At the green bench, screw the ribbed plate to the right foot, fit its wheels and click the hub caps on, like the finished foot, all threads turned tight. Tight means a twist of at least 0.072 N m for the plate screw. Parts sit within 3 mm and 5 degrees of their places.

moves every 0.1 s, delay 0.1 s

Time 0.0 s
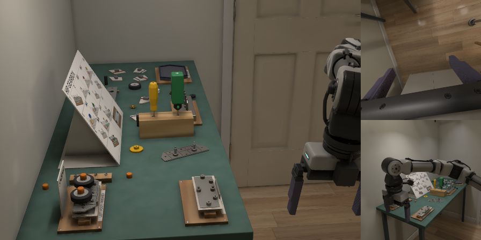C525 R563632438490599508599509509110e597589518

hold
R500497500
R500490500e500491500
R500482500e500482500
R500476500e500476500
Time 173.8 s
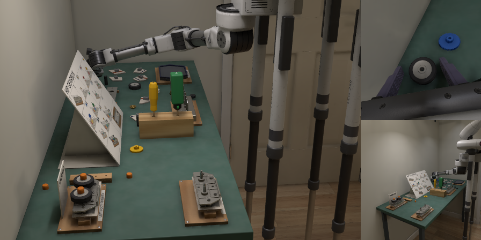C525 R390694785457563565584500555074e504638753

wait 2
R500500500500500500460
R500500500500500500460
R500500500500500500460
hold
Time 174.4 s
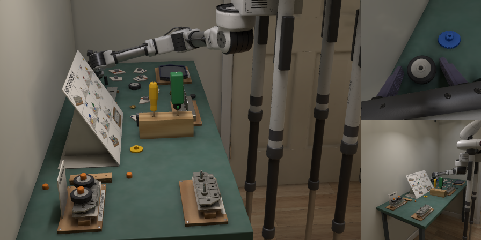C525 R391695786457562565584500555074e504638753

hold
R500500500500500500460
R500500500500500500490
R500500500500500500490
R500500500500500500490
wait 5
R500492500
R500483500
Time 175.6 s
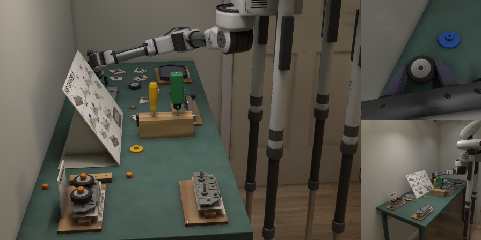C525 R391695786457562565584500555055e504638753

R500471499
R500463496e502479506
R499453491500499500500e503472507
R499446487
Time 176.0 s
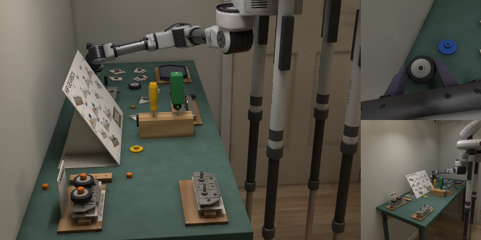C525 R391685785457562565584500555055e505633754

R500443483500499500500
R501444479500498499500
R501447474500497499500
R500449470500497500500
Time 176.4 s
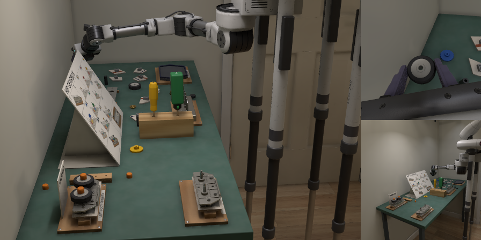C525 R391663778456563564582500557055e506622756

R500452465500496500500
R501455461500496500500e496474497
R502459457500495500500e495476496
R503462454500495500500e495477495
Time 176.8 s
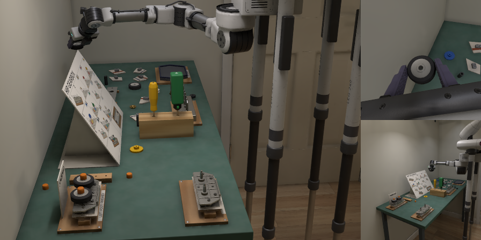C525 R391643764452563562579500561055e505612756

R504466450500494500500
R505469448500494500500
R506473447500494500500
R507477446500493500500
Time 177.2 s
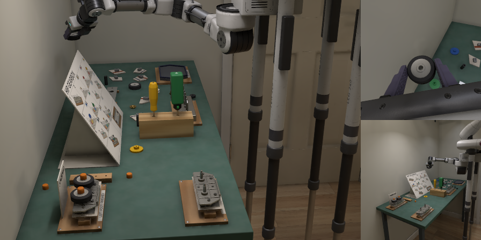C525 R392629745447562558574500567055e502604754

R508480444500493500500e489486490
R510482443500492500500e489485489
R511485442500492499500
R513487442500491499500
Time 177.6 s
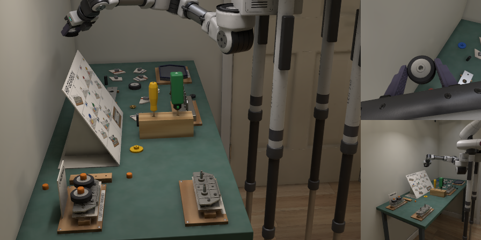C525 R396620722442562553567500574055e498598750

R514490442499491500500
R516493442499491500500
R517495442500491500500e484492484
R518496442500491500500e483491482
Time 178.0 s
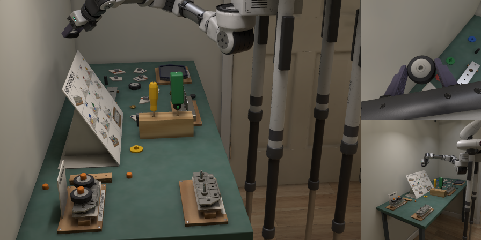C525 R401616699436563544557500582055e492595744

R520498443500490500500e483493481
R522500443500490500500e482496480
R523502444500490500500e482496479
R524503444500489500500e483493477
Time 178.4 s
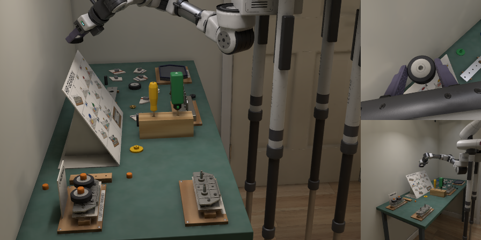C525 R409615675430562536546500589055e485593737

R526505445500489500500e488481476
R528507446500489500500e489481475
R529508447500489499500e486488473
R530509447500488499500e483497472
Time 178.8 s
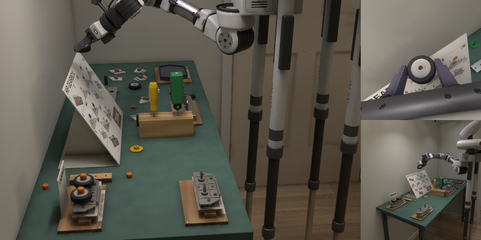C525 R420617653426562525532500595055e479587727

R531510448500488500500e483498470
R533511449500488500500e483499468
R534512451500488500500e484500466
R535513452499488499500e485501465
